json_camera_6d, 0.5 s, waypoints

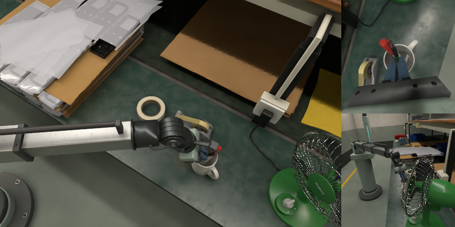R 106 138 863, 47 41 78, -11 91 -41, 9. Camera 909, 3 -50 -87
{"arm": {"position": [0.106, 0.138, 0.863], "rotation": [0.875, -0.110, -0.471, -0.105, 0.907, -0.408], "gripper": 0.009}}

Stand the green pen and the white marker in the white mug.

{"arm": {"position": [0.107, 0.130, 0.850], "rotation": [0.875, -0.110, -0.471, -0.105, 0.907, -0.408], "gripper": 0.024}}
